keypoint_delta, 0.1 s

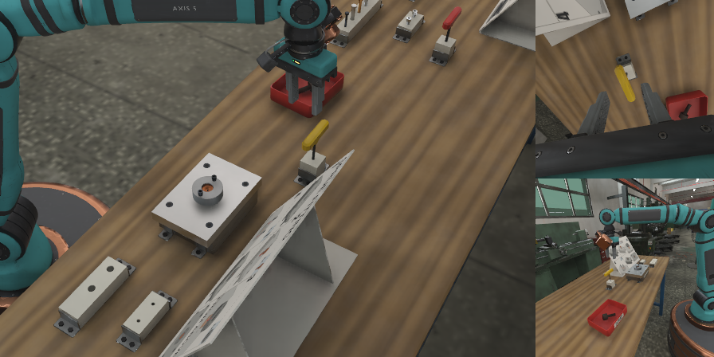R 86 825 967, 6 100 -1, -76 6 65, 46. Camera 1041, 1 73 68, 100 -2 0

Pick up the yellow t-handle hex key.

R529550509492505512481498499
